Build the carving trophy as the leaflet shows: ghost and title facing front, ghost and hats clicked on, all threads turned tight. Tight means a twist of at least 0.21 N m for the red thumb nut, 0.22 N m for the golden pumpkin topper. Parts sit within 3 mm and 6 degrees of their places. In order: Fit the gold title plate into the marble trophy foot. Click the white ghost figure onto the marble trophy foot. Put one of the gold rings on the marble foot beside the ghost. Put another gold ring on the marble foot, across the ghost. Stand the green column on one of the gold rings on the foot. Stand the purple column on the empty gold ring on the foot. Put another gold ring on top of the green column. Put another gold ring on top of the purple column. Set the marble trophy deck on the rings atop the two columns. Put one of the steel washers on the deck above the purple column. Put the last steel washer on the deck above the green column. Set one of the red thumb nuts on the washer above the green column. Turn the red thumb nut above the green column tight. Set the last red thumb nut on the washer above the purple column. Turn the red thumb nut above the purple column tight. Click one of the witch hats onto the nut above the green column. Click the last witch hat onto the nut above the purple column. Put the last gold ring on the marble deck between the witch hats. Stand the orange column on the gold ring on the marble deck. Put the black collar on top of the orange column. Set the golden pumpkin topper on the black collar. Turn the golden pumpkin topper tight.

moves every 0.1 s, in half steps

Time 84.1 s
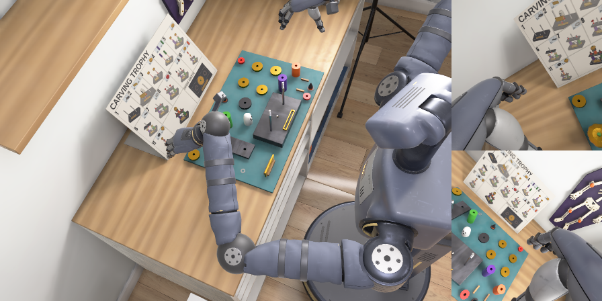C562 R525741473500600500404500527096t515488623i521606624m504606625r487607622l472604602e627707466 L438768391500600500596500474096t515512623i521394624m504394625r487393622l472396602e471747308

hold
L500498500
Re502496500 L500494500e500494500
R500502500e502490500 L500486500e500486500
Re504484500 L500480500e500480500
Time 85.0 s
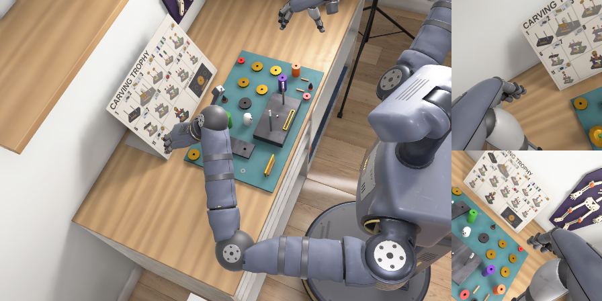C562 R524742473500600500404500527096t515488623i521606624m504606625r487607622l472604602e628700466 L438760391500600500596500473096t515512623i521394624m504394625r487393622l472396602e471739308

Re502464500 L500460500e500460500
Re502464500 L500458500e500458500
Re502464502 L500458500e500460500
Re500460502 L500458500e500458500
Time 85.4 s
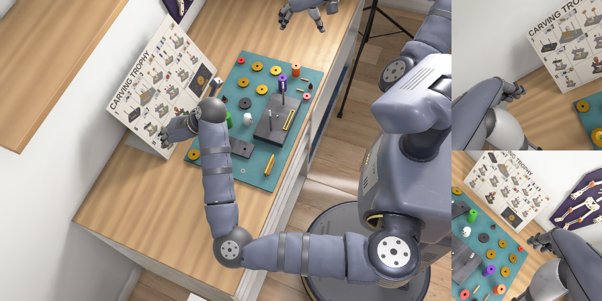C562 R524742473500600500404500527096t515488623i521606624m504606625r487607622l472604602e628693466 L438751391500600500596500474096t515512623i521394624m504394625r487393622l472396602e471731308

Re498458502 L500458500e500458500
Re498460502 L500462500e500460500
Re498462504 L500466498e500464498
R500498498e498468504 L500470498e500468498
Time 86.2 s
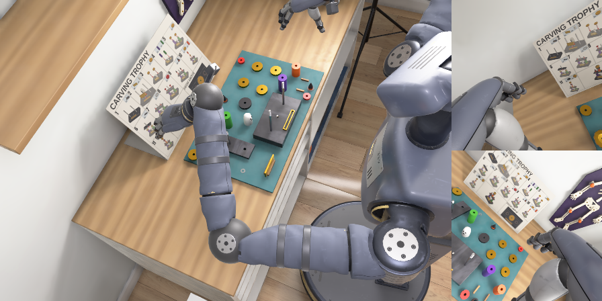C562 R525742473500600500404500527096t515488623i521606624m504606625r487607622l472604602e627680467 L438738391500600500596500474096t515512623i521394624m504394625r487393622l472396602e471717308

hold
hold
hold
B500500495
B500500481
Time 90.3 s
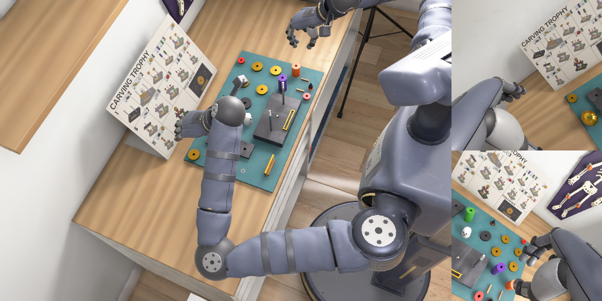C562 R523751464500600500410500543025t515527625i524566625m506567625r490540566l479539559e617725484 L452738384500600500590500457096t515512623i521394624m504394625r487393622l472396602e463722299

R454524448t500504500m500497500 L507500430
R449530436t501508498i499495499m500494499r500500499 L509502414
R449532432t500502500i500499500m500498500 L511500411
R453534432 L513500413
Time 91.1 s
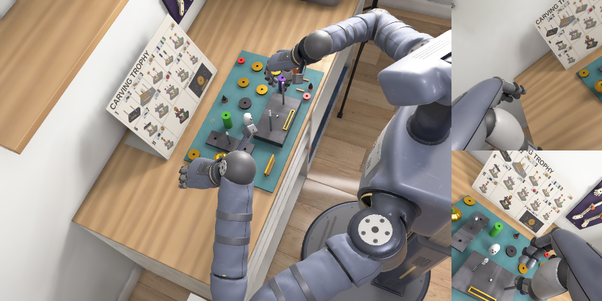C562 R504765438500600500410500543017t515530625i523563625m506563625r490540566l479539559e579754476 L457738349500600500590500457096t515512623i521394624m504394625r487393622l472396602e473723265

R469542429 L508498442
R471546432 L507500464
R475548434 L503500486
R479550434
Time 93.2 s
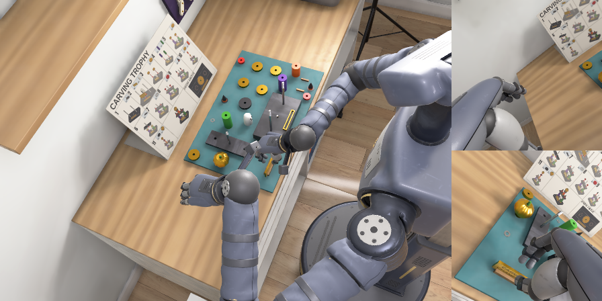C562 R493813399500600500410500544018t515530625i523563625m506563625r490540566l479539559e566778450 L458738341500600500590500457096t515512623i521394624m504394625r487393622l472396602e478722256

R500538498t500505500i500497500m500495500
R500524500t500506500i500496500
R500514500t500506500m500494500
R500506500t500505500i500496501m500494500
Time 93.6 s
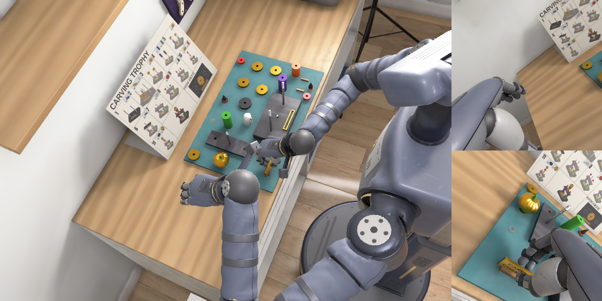C562 R493818399500600500410500544007t515536625i523560625m506557626r490540566l479539559e568779449 L458738341500600500590500457096t515512623i521394624m504394625r487393622l472396602e478722256

R500504500t500505500i500496501m500495500
Rt500505500i500495500m500494500
Rt500500499i500493499m500500499
Rt500506498i500496499m500496498
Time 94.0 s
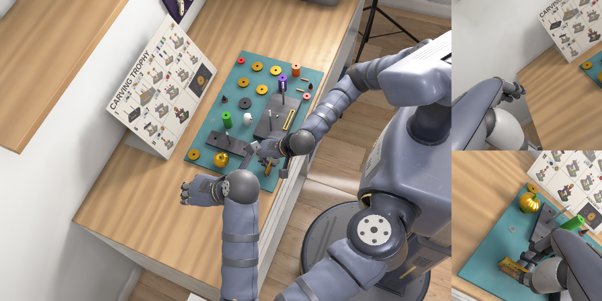C562 R493818399500600500410500544003t515537625i524554626m506555626r490540566l479539559e568779449 L458738341500600500590500457096t515512623i521394624m504394625r487393622l472396602e478722256

Rt501513495i499495498m500494496r500500498l500501498
R502496500t502520493i498494497m500491496r500500497
R512476503i498493497l501500497e499492510
R525454508m499491496r500500497l501501498e503488518
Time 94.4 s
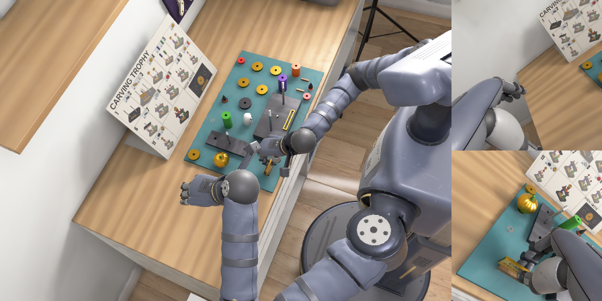C562 R494815399500600500410500544000t515539624i523554625m507554626r490540563l479539557e568779450 L458738341500600500590500457096t515512623i521394624m504394625r487393622l472396602e478722256

R555448520m498490495r500500497l501501498e527484534
R579452538l500500498e556480550
R586462561r500500497l500500498e575468564
R576470578e585454573
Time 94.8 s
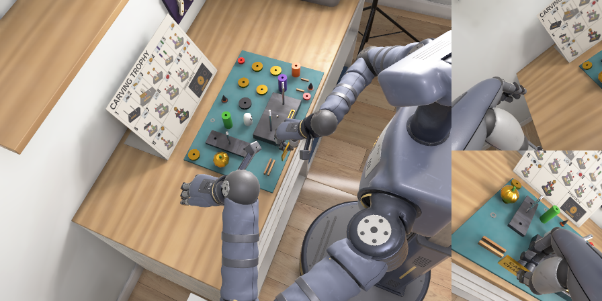C562 R510806409500600500410500543000t515539624i523555625m506554626r490540560l479540554e578774460 L458738341500600500590500457096t515512623i521394624m504394625r487393622l472396602e478722256

R553478592500498500500r500501497l500501498e586436577
R530484603e583422573
R506492607
R490502602r500501498l500501498
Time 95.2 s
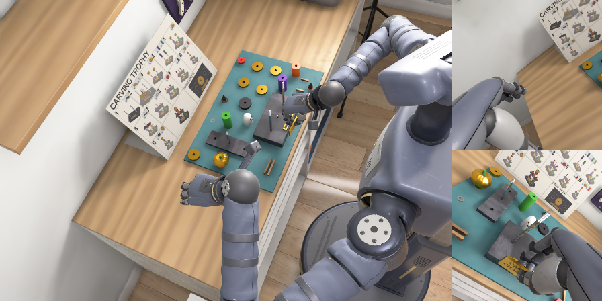C562 R515803430500600500410500543000t515539624i523555625m506554626r490541558l478541552e596759475 L458738341500600500590500457096t515512623i521394624m504394625r487393622l472396602e478722256

R482512577
R482516547
R490512521r499502499
hold
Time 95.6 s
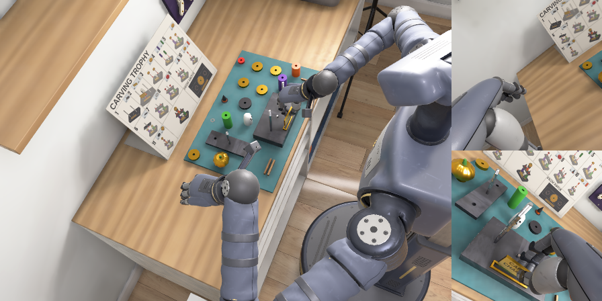C562 R512806439500600500410500543000t515539624i523555625m506554626r490543556l478542551e600753478 L458738341500600500590500457096t515512623i521394624m504394625r487393622l472396602e478722256

hold
hold
hold
R498508498502494502500
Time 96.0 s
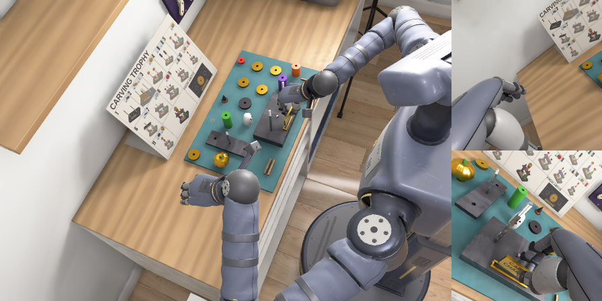C562 R512806439499600500409499542000t515539624i523555625m506554626r489543556l478542551e600753478 L458738341500600500590500457096t515512623i521394624m504394625r487393622l472396602e478722256

R498516496504488506500
R502514498
R502506500502496502500
hold
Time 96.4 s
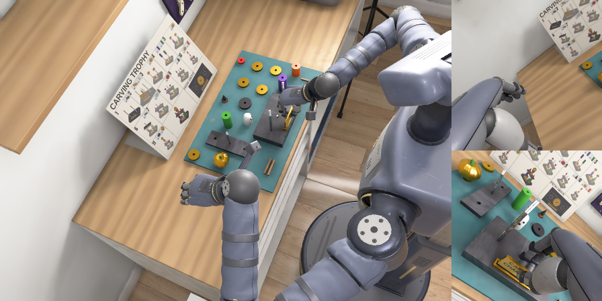C562 R512808439497600502407496537000t515539624i523555625m506554626r489543556l478542551e602753478 L458738341500600500590500457096t515512623i521394624m504394625r487393622l472396602e478722256

R500500500500500500500
hold
R500506500
R500512500
R500512500
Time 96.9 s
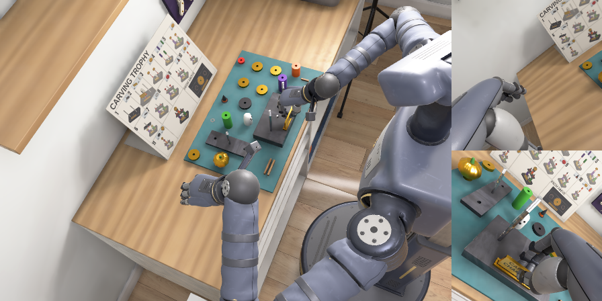C562 R512809439497600502407496537000t515539624i523555625m506554626r489543556l478542551e602753477 L458738341500600500590500457096t515512623i521394624m504394625r487393622l472396602e478722256

R500508498
hold
hold
hold
Rt500509497i499496498m500495498
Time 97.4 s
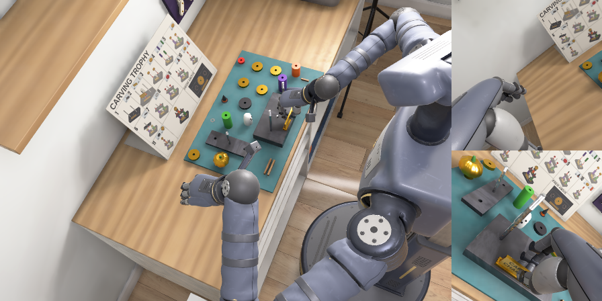C562 R512810439497600502407496537000t515539624i523555625m506554626r489543556l478542551e602754477 L458738341500600500590500457096t515512623i521394624m504394625r487393622l472396602e478722256

R500502502t500501500i500499500m500499500
Rt500498500i500501500m500502500
Rt500497500i500503500m500503500
Rt500497500i500504500m500504500
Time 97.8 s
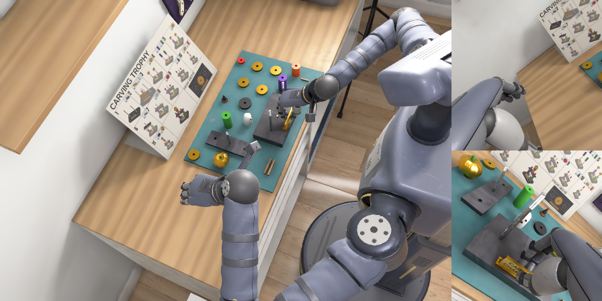C562 R512811439497600502407496537005t515536625i523557626m506556626r489543556l478542551e602754477 L458738341500600500590500457096t515512623i521394624m504394625r487393622l472396602e478722256

Rt500494500i500507500m500507500r500499502l500499501
Ri500505500r501496504l501497503
Rt500499500i500501500m500501500r500499505l500499504
R498486500500496500500t500494500i500505500m500506500r500499503l501499503
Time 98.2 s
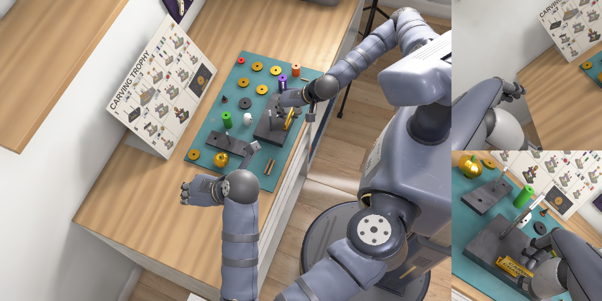C562 R512810439497600502407496537015t515532625i523562626m506561626r490541560l478540554e602754477 L458738341500600500590500457096t515512623i521394624m504394625r487393622l472396602e478722256

R494464500500490498500t500487500i500513500m500514500r500501505l501500506
R474454504498474496500
R447460510498456494500
R425470514498444494500r500500502
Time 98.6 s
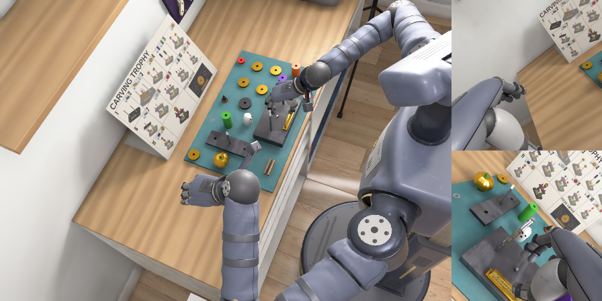C562 R505802440500600501401500514041t515519625i523575626m506575626r490541564l479539559e598749480 L458738341500600500590500457096t515512623i521394624m504394625r487393622l472396602e478722256

R415482516498440494500
R413492515498440494500r500499501
R415500514500440494500r500499501
R419506512500438494500
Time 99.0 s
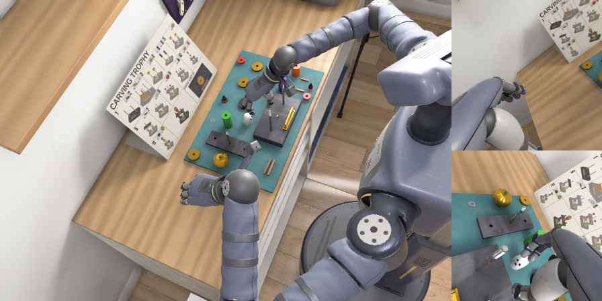C562 R486801444505600501405505470042t515519625i523575626m506576626r490540566l479539559e583747481 L458738341500600500590500457096t515512623i521394624m504394625r487393622l472396602e478722256

R427514510502438494500
R445520508502446496500
R470524504502456498500
R488518501502472498500
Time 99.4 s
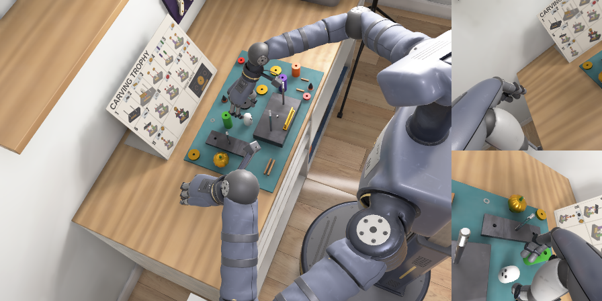C562 R476805445507600505422509438042t515519625i523575626m506576626r490540566l479540559e568747476 L458738341500600500590500457096t515512623i521394624m504394625r487393622l472396602e478722256

R498506500502488500500
hold
R502500502500500500500
hold
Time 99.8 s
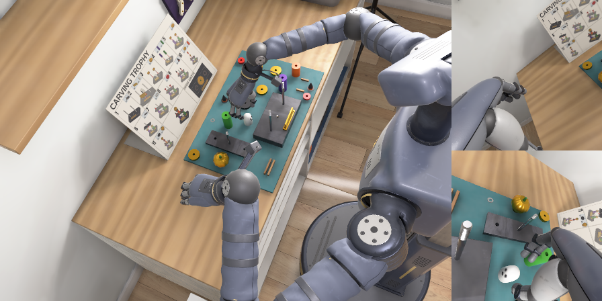C562 R476805445507600505424509436042t515519625i523575626m506576626r490540566l479540559e566748476 L458738341500600500590500457096t515512623i521394624m504394625r487393622l472396602e478722256

hold
R500516500e500498500
R502538500
R502548502
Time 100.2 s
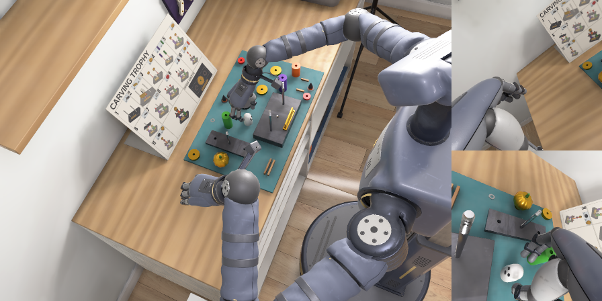C562 R476811445507600505424509436042t515519625i523575626m506576626r490540566l479540559e566748475 L458738341500600500590500457096t515512623i521394624m504394625r487393622l472396602e478722256

R502546502t500502500i500499500m500498500
R500532500t500510500i500490500m500489500
R500518498t500504499i500498499m500497499
R500508500t501511498i500494499m500494498r500500498l500500499
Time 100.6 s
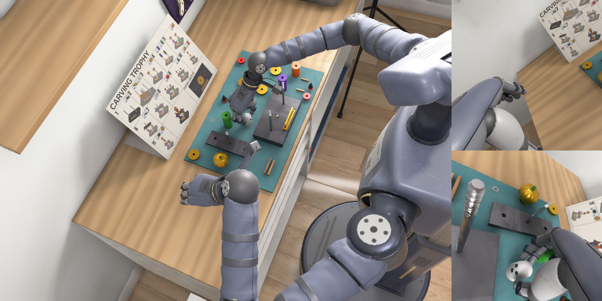C562 R476816445507600505424509436030t515525624i523570625m506570625r490540566l479540559e566751474 L458738341500600500590500457096t515512623i521394624m504394625r487393622l472396602e478722256

R500504500t500505500i500494500m500494500r499500500l500499500
R500502500t500502500i500497500m500496500r500500501
Rt499496500i500501500m500496500r500500501l500500501
Rt501506498i500499499m500499499
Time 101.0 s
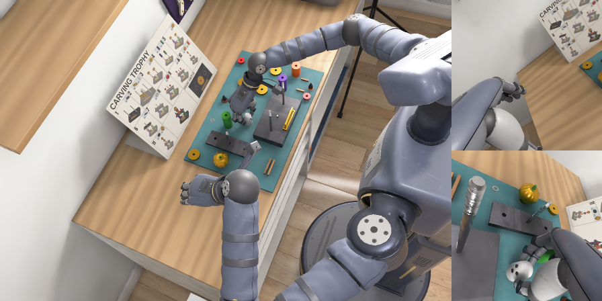C562 R476817445507600505424509436025t515526624i524568625m506565625r490540566l479539560e566752473 L458738341500600500590500457096t515512623i521394624m504394625r487393622l472396602e478722256

Rt501515496i499494499m500496498r500500497l500501498
Rt501514497m500495498l501500497
R502488500t500507499i499496499m500496498r500500497l501501497
R504470500t500508498i499494498m500494498r500500497l501501497
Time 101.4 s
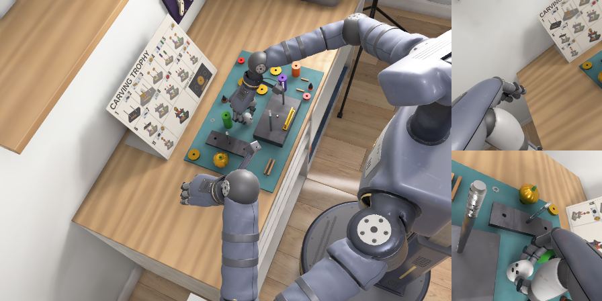C562 R476815445507600505424509436022t515529624i523566625m506565625r490540563l479540557e566751474 L458738341500600500590500457096t515512623i521394624m504394625r487393622l472396602e478722256

R518450499t501511497i499493498r500500497
R542440497500502500500t501512497m500494498r500500497l500500498
R564444497t501514496i500493498m500493497r500500497l500500498
R579456494500502500500t501516496i499492498m500492497l500500498
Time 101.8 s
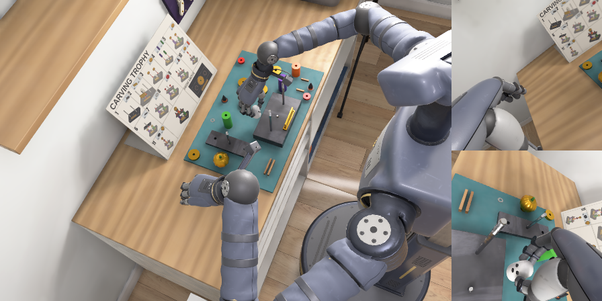C562 R486804445507600506423509437021t515529624i524566625m506565625r490540559l479540554e574746479 L458738341500600500590500457096t515512623i521394624m504394625r487393622l472396602e478722256

R583472494500502500500t502518495i499491498m500491497r500501497l500501498
R579486494t502519494i499490497m499490496l500501498
R561502495498502498500i499489497m499489496
R538516497r500501499l500501499
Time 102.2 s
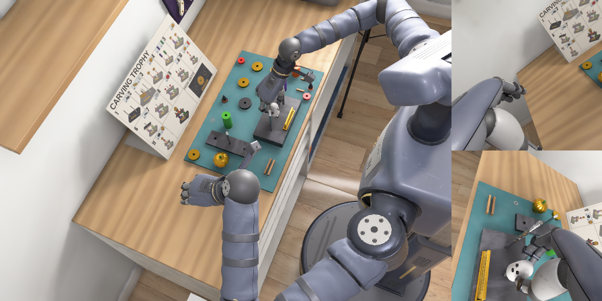C562 R501802444507600505422509438020t515530624i524566625m506565625r490541557l478541552e589742483 L458738341500600500590500457096t515512623i521394624m504394625r487393622l472396602e478722256

R516516499500502498500
R504508500
R500502500500500500500t502519494r499501499
hold
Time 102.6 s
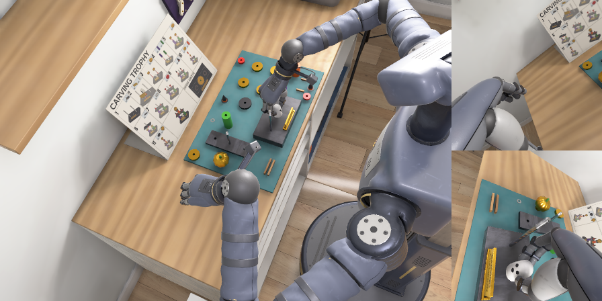C562 R502804444507600505422509438020t515530624i524565625m506564625r490542556l478542551e590742483 L458738341500600500590500457096t515512623i521394624m504394625r487393622l472396602e478722256

hold
R500506502500502504500
R502516502499506510500
R502520500499508510500
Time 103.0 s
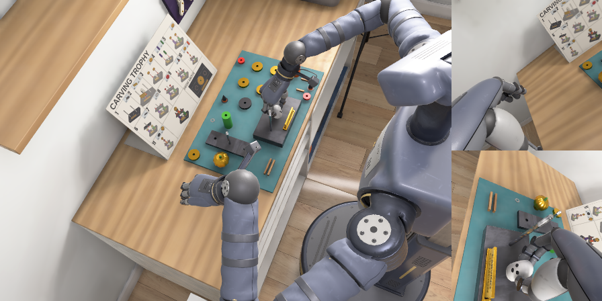C562 R503806444503600505420506441020t515530624i524565625m506564625r490542556l478542551e592742483 L458738341500600500590500457096t515512623i521394624m504394625r487393622l472396602e478722256

R502520500
R500520500e498500500
R500522500
R500516500
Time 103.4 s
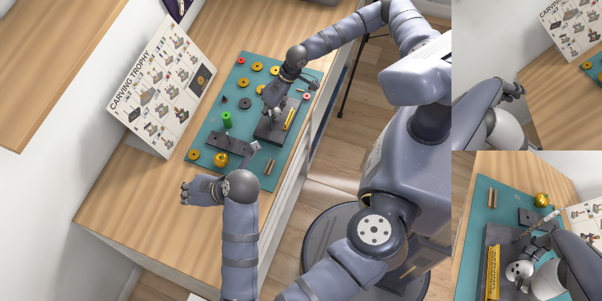C562 R502809444502600505419504442020t515530624i524565625m505564625r490542556l478542551e593743483 L458738341500600500590500457096t515512623i521394624m504394625r487393622l472396602e478722256

hold
hold
hold
R502502500
R502494500
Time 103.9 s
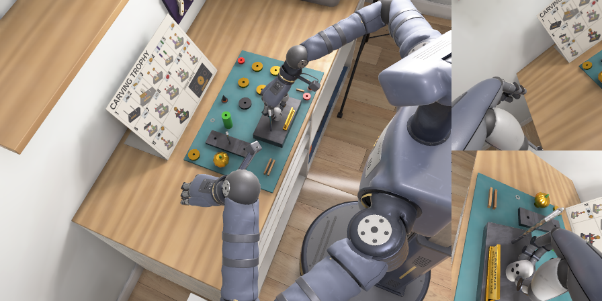C562 R502809444502600505419504442020t515530624i524565625m505564625r490542556l478542551e593743483 L458738341500600500590500457096t515512623i521394624m504394625r487393622l472396602e478722256

hold
hold
hold
R500496500
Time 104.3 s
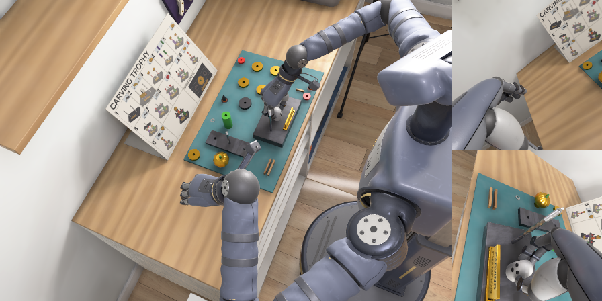C562 R502809444502600505419505442020t515530624i524566625m505564625r490542556l478542551e593743483 L458738341500600500590500457096t515512623i521394624m504394625r487393622l472396602e478722256

Rt501514496i498491498m500493497
Rt500505499i499497499m500498499
R500498500t500499500i500501500m500501500
Rt500498500i500502500m500502500
Rt500497500i500503500m500503500
Rt500496500i500504500m500504500
Rt500492500i500506500m500508500r500500503l501498503
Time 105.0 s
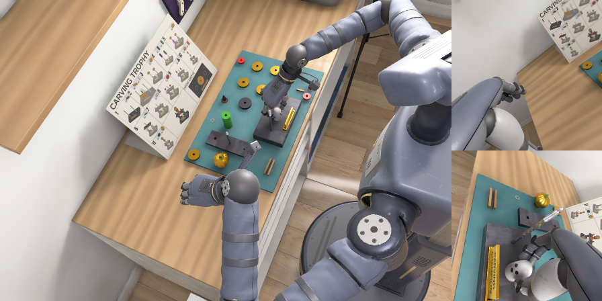C562 R502809444502600505419505442027t515526624i524569625m505568625r490542556l478542551e593743483 L458738341500600500590500457096t515512623i521394624m504394625r487393622l472396602e478722256

Rr500499504l500499503
Rm501504500r500498507l501498505
Rr500500504l500499502
R500496500r500500504l500500502
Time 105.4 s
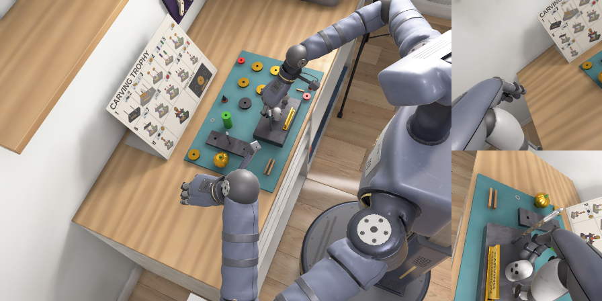C562 R502809444502600505419505442039t515520624i524574625m506574625r490541562l478540556e593743483 L458738341500600500590500457096t515512623i521394624m504394625r487393622l472396602e478722256

R500478500r500500502l500500502
R500454500r500500502
R500428500r500500502
R500414500l501500501
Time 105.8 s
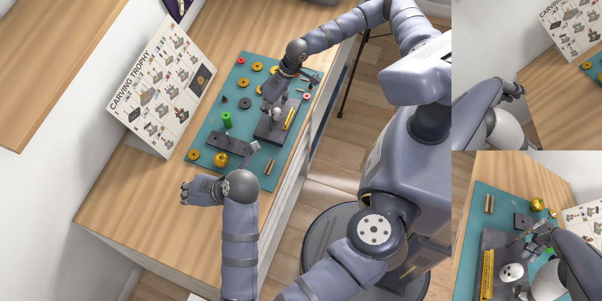C562 R502800444502600505419504442040t515519624i524574625m506574625r490541565l478540558e593739484 L458738341500600500590500457096t515512623i521394624m504394625r487393622l472396602e478722256

R502412500r500499501
R500420498r500499501l500500501
R500440500
R500462500l500499501
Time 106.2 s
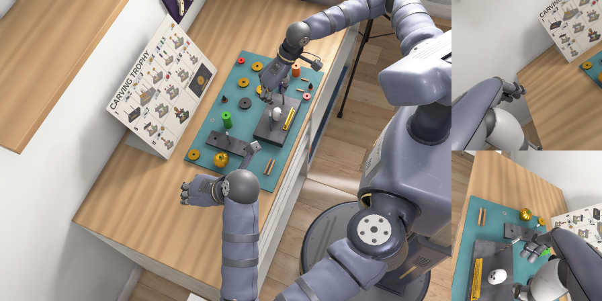C562 R503783444502600505419505442040t515519624i524574625m506574625r490540566l478540559e594734486 L458738341500600500590500457096t515512623i521394624m504394625r487393622l472396602e478722256

R500482500
R500494500
hold
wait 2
Rt500496501i499506501m499495497
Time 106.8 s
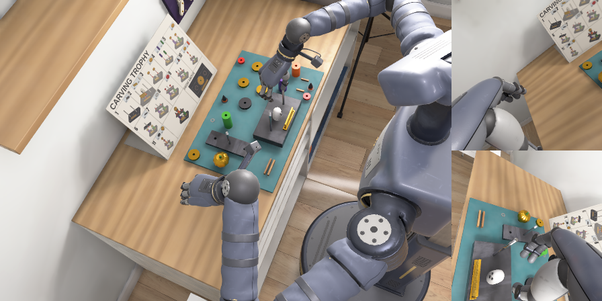C562 R503781444502600505419505442040t515519624i524574625m506574625r490540566l478539559e594733486 L458738341500600500590500457096t515512623i521394624m504394625r487393622l472396602e478722256

Rt500486502i496516502m499480485
Rt500476500i494524500m499473469
Rt500474498i493524497m500477456
Rt500481497i494516496m501488468
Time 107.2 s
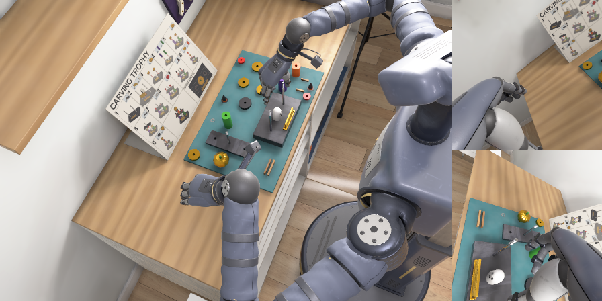C562 R503781444502600505419505442060t515497625i518598626m505546594r490540566l478539559e594733486 L458738341500600500590500457096t515512623i521394624m504394625r487393622l472396602e478722256

Rm501497484
Ri499503499m501499494
Rm500500496
hold
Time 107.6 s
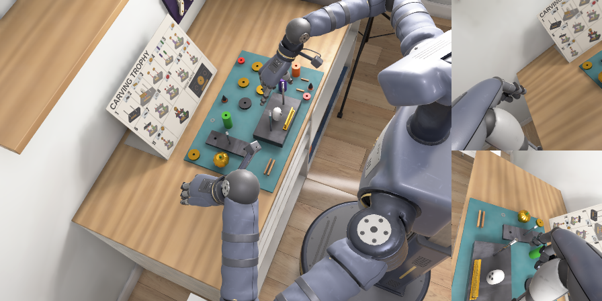C562 R503781444502600505419505442072t515488623i515606623m506543576r490540566l478539559e594733486 L458738341500600500590500457096t515512623i521394624m504394625r487393622l472396602e478722256

R498496504498500498500t500508501i500485502
R495490514494500498500t500512501i499482502
R490492529490500495500t500514501i500484501
R482502547488500493500t500513500i500488500
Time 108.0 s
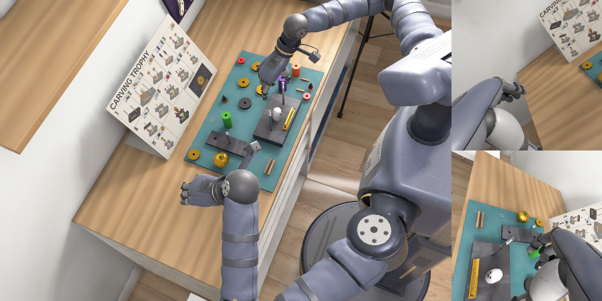C562 R502780447504600501419504441052t515499624i515589625m506543575r490540566l478539559e593733486 L458738341500600500590500457096t515512623i521394624m504394625r487393622l472396602e478722256

R478514556488502493500t500513500i500495500
R477524560488502493500t500506500i500495500
R479532559488500493500t500505500i500497500
R480536557488500493500t500501500i500498500
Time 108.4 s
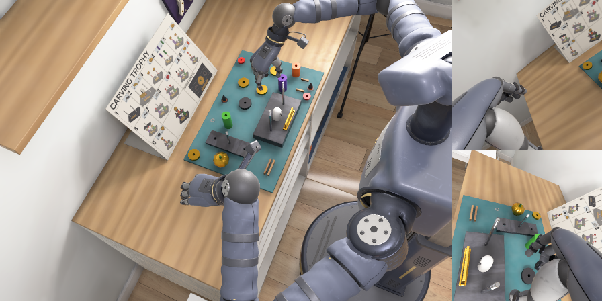C562 R497784459510599492419503442038t515510624i515582625m506543575r490540566l478539559e589736485 L458738341500600500590500457096t515512623i521394624m504394625r487393622l472396602e478722256

R480538555488502493500t501509500i501492500m500500498r500500498l501500499
R480542555488502493500t500501500i500498500m500501500r500501500l501500500
R482546551488502493500t501509499i501491499m500500499r500500499l501500499
R482550547488502493500t500499500i500503500m500500501r500500501l500500501e457518487
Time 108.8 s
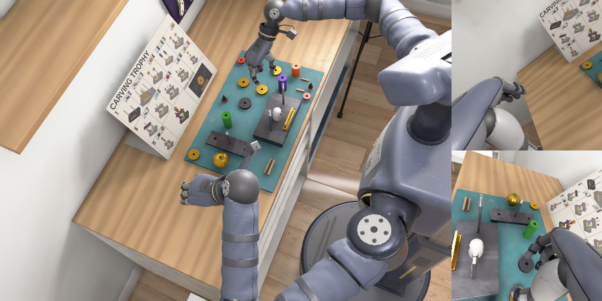C562 R493793470515597482418502442030t515515624i516577625m506544574r490540566l479539559e581741483 L458738341500600500590500457096t515512623i521394624m504394625r487393622l472396602e478722256

R485554541488500493500e453518484
R487556537488500493500
R490556529488502493500i499502500
R492552519488502493500
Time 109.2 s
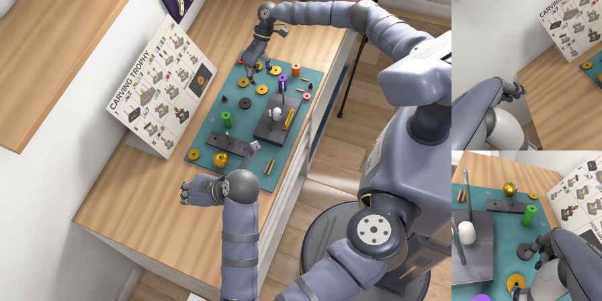C562 R490805477519594473418501443032t515514624i515580625m506543574r490540566l479539560e570745478 L458738341500600500590500457096t515512623i521394624m504394625r487393622l472396602e478722256

R495542510490502495500
R498530506492500495500
R500518504
R500506500498500498500
